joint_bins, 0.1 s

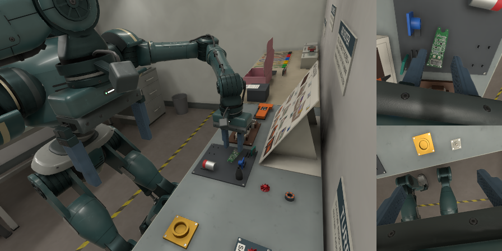R joints 109 45 -88 115 -72 98 -109, 385 -160 267, 0 0 -100, 0 -100 0, 110. L joints 82 45 -98 102 82 -79 -40, 449 192 46, -1 0 -100, -99 15 1, 39. Torso joints 257. Base. Camera 633 -327 445, -49 73 -48, 87 47 -16

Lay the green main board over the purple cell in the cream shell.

128 128 128 128 128 128 128 255 127 128 128 128 128 128 128 89 128 128 128 128
